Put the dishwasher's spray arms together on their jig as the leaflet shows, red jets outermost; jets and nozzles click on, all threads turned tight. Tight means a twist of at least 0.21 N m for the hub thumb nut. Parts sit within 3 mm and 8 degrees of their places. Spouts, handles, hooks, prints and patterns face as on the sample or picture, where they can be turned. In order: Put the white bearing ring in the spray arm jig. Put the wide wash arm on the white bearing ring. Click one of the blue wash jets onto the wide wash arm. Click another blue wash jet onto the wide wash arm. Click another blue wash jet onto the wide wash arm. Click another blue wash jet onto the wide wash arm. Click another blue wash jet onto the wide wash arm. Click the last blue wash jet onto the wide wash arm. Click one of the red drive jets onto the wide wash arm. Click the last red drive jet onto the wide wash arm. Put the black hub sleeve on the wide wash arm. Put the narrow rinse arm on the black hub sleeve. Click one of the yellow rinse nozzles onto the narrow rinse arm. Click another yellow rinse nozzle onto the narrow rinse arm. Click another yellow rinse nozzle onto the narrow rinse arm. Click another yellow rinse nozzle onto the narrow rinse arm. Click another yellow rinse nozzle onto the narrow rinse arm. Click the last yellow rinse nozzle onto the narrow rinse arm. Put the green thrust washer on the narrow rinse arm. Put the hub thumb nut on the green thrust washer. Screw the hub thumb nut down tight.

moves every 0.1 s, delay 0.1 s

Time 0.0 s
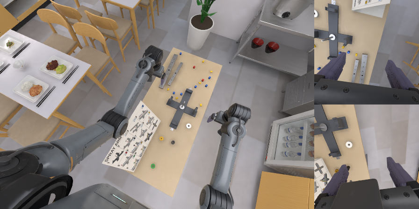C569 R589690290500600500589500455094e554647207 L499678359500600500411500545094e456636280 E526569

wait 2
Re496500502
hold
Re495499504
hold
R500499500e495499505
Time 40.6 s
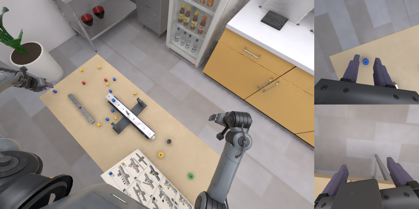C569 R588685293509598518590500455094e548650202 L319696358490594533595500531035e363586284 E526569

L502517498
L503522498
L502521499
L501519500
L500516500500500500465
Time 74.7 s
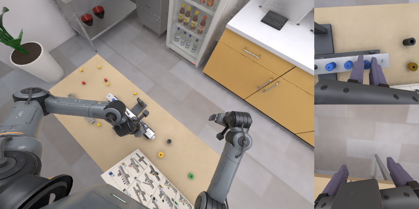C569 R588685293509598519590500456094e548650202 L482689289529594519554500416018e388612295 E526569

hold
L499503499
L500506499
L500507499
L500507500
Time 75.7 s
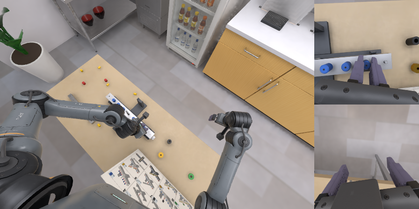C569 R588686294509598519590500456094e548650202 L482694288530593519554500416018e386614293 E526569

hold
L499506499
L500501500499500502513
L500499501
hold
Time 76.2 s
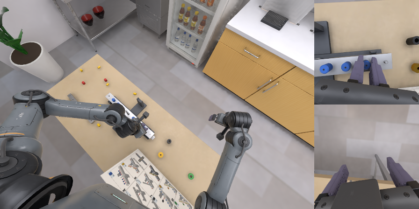C569 R588685293509598518590500456094e548650202 L482694288528594519554500416022e388614294 E526569

L500499500500500500500
L500498500
L500488500
L500475500
L500468501
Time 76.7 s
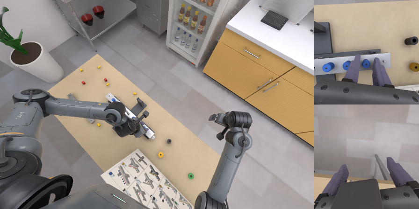C569 R588685293509598519590500456094e548650203 L482688288529594519554500416031e388612295 E526569

L498467504500499500504
L487472517500496500500
L475478531500492500500
L466486540500490501500
L463493544500489500500
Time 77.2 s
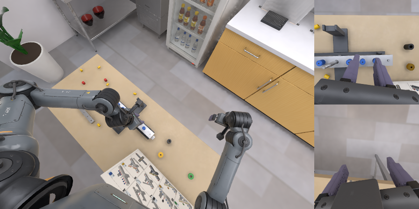C569 R587685293509598519590500456094e548650203 L472675300526594522563500422035e381601297 E526569

L463498546500489500500
L462501547500489500500
L462503547500489500500
L462505546500489500500
L462506546500489500500
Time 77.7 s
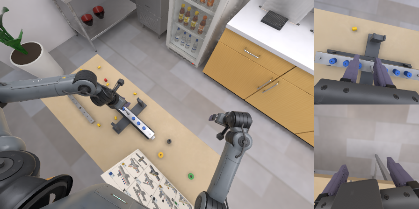C569 R588685293509598519590500456094e548650202 L452675326521594526578500437035e368587290 E526569

L462507546500488500500
L462508545501488500500
L463509545501489500500
L463511545500489500500
L463512545500489500500
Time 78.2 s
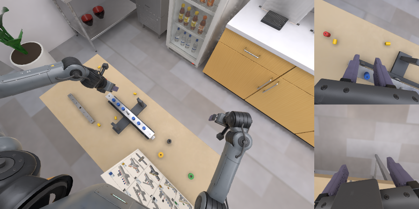C569 R588685293509598519590500456094e548650202 L431680352515594530590500456035e366585289 E526569

L464513545501489500500e508505508
L464516544501489500500
L464519543500489500500
L467522539500490501500
L476523529500493501500
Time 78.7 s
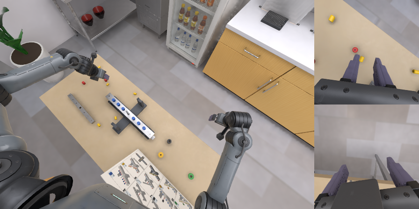C569 R588685293509598519590500455094e548650202 L411690376509594533597500475035e373591294 E526569

L486522517500496500500
L494513507501498500500
L498505501
hold
L500500500
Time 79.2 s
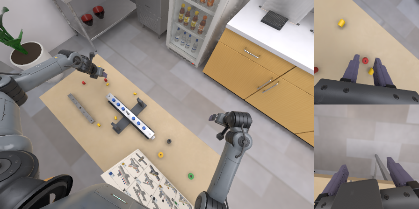C569 R588685293509598518590500456094e548650202 L407696381507594534598500479035e377595296 E526569

hold
hold
L501508500
L501517500
L501521499
L500520499
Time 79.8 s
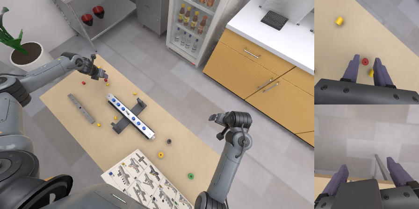C569 R588685293509598518590500455094e548650202 L407702380507594533598500479035e379599297 E526569

L500519500
L500517500
L500511500
hold
hold
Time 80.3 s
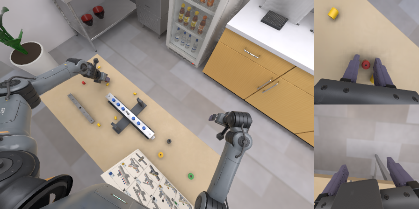C569 R588685293509598518590500455094e548650202 L407709380507594534598500479035e382603297 E526569

L500499500500500500465
hold
L500500500
hold
hold
hold
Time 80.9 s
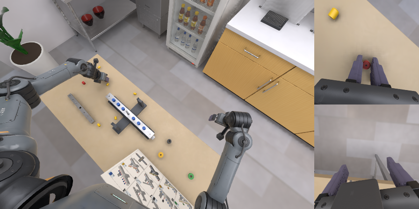C569 R588685293509598518590500456094e548650202 L407709380507594534598500479018e382602297 E526569

hold
hold
L500498499
L503489493500501500500
L506479485500503500500
L510473473500505500500
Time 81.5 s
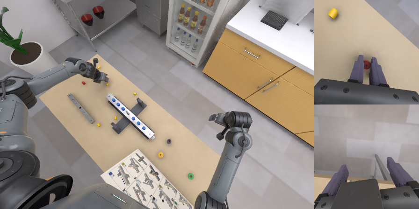C569 R588685293509598519590500456094e548650202 L409704377508594534597500477018e378599295 E526569

L515470463499507500500
L518472456499509500500
L520476454500509500500
L520481452500509500500
L520485453499510499500
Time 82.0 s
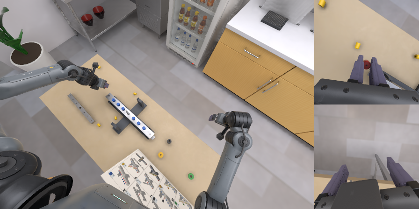C569 R588685293509598518590500456094e548650202 L418690353512594532592501462018e364584286 E526569

L515494464499508499500
L510503477500505500500
L506504488
hold
hold
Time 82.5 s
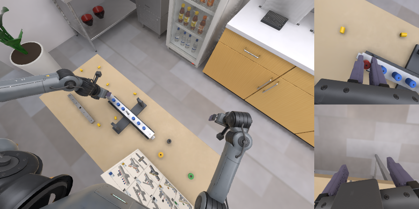C569 R588685293509598518590500455094e548650202 L423689342515594531589501454018e361581284 E526569

hold
hold
L500503501
L501506501
L501507500
L500506500
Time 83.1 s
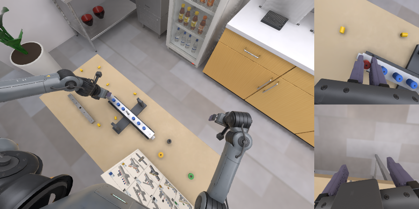C569 R588685293509598519590500456094e548650202 L423691342515594531589500454018e362582284 E526569

L499509500
L499512499
L500512498
L500511498
L500511497
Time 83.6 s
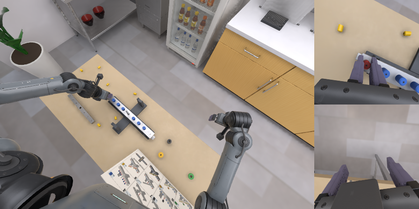C569 R587685294509598519590500456094e548650202 L423694342516594531589500455018e363584285 E526569

hold
hold
L500506499
L500501500499500500513
L500500501
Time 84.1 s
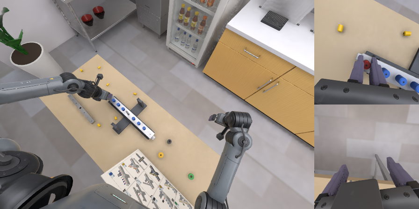C569 R588686293509598518590500455094e548650202 L423694342516594531589500455018e363584284 E526569

hold
hold
L501497500
L501486500
L500475500
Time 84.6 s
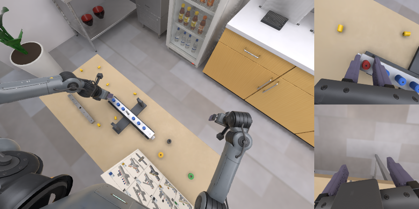C569 R588685293509598518590500456094e548650202 L423692342516594530589500454031e362583284 E526569

L499472501
L497475502500500500504
L488485507500497500500
L476497514500493500500
L462506522500490500500
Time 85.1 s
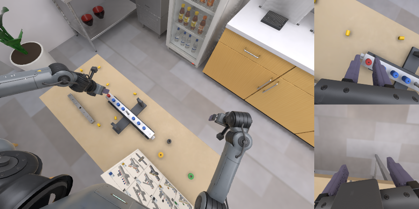C569 R588685293509598519590500456094e548650202 L418682345514594531591500459031e360576282 E526569

L452510528500487500500
L448512530500486500500
L448514530500486500500
L450515529500486500500
L450516529500486501500
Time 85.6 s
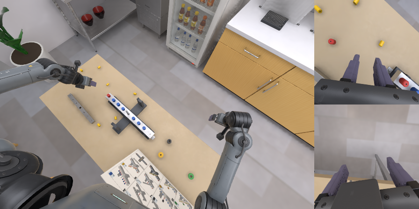C569 R588685293509598519590500456094e548650202 L390689362506594533599499484035e361579283 E526569

L450518529500487501500
L454520527500487500500
L464521521501490500500
L477519513501494501500
L489512506500497501500
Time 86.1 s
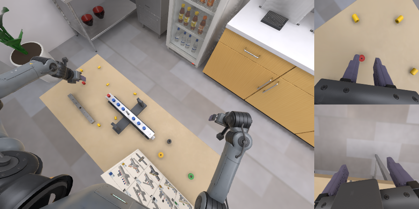C569 R588685293509598519590500456094e548650202 L368699374499594534600500504035e368591289 E526569

L497504502
hold
hold
hold
hold
L500509500e504503504
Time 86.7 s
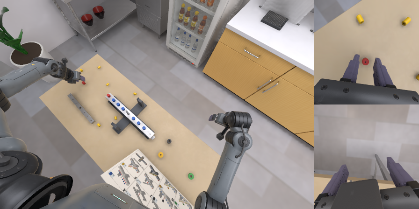C569 R588685293509598518590500455094e548650202 L368700375498594534600500505035e369592289 E526569

L500517500
L501520500
L500519500500500500465
L500511500
L500503500
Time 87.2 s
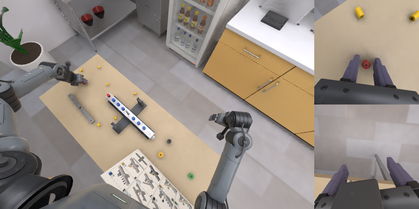C569 R588685293509598518590500455094e548650203 L368709375499594534600500505035e373597291 E526569

hold
hold
hold
hold
hold
L501498499
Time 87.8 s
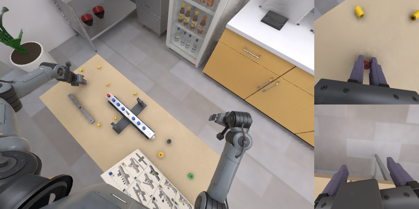C569 R588685293509598518590500456094e548650203 L368709375498594534600500505018e373597291 E526569

L505487496500501500500
L510475492500502500500
L521469484500505500500
L533468476500508500500
L540471471500510500500
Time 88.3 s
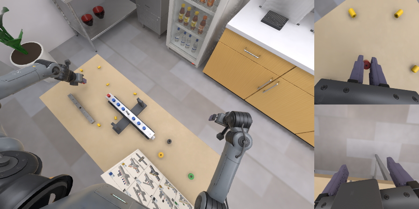C569 R588685293509598519590500456094e548650203 L377696368500594535600501498018e363585286 E526569

L542475469499511499500
L544479467499511499500
L545481466499511500500
L545483466500511500500
L546484467500511499500
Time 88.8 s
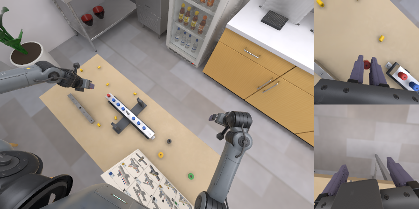C569 R588685293509598518590500455094e548650203 L401684350507594534597501477018e358572280 E526569

L546485467499511499500
L546487466499511500500
L546489466500511500500
L546489466500511500500
L546490466500511500500
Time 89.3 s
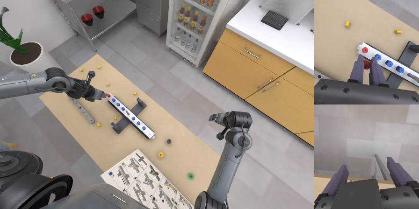C569 R588685293509598518590500455094e548650203 L426676330514594531590501457018e358572280 E526569

L546491466500511499500
L546492465499512499500
L546493465499512500500
L547495465500511500500e521532519
L547496464500511500500e528534523
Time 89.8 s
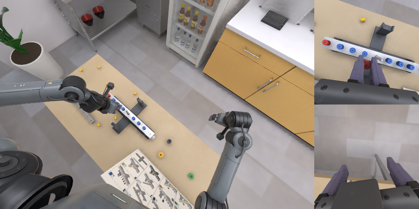C569 R588685293509598518590500455094e548650202 L452672311521594527579500438018e365585287 E526569

L546497465500511500500e535538524
L546499465500511500500
L547501465500511500500e552536528
L547504465499511500500e561522533
L546509466499511500500e565510533
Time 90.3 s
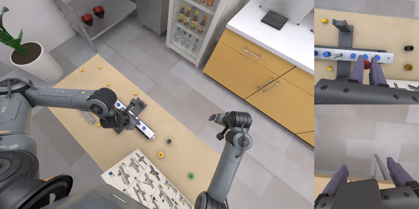C569 R588685293509598518590500455094e548650202 L478672291527594522564500423018e390603302 E526569

L541515468500511501500e563505528
L528523477500508501500e539508512
L515530487500504500500e511514496
L505531494
L501526498
